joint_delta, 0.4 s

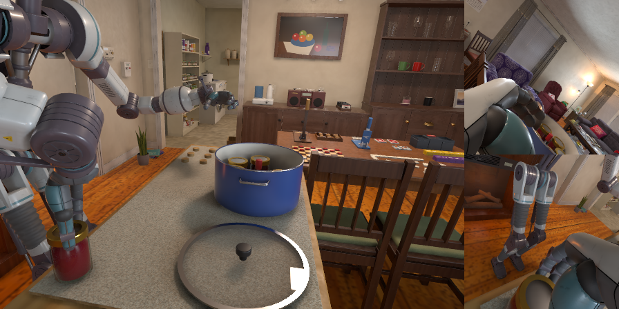R joints 86 77 -91 105 115 -81 -102, 459 -427 114, -3 -7 -100, -57 82 -4, 62, tips 20 16 153, 35 100 155, 9 98 154. L joints 13 46 9 104 119 -54 6, 600 331 263, -2 -97 -25, -99 6 -16, 85, tips 21 -5 153, 33 -110 154, 9 -110 154. Torso joints 531. Base. Camera 838 -847 442, -13 94 -32, 99 15 4

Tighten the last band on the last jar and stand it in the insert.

R447604518566502790856485t502534494i498482498m500485497 L502500499499500500500499t500499500i500500500m500500500 B500500500
